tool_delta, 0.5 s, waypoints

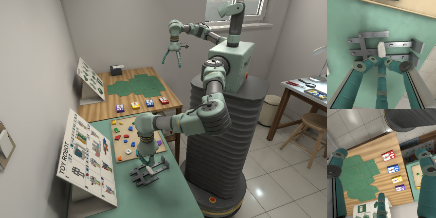R 73 438 1329, 0 100 0, -55 0 -83, 142, tips 0 -82 147, 71 41 147, -71 41 147. L -76 680 600, 0 100 0, 51 0 86, 0, tips 0 6 146, 4 -3 146, -6 -2 146. Base. Camera 748, -1 54 84, 100 1 0

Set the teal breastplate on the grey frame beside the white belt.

R500499500500500500500 L522510489500500481561t500533500i531484500m471483500 B500500500
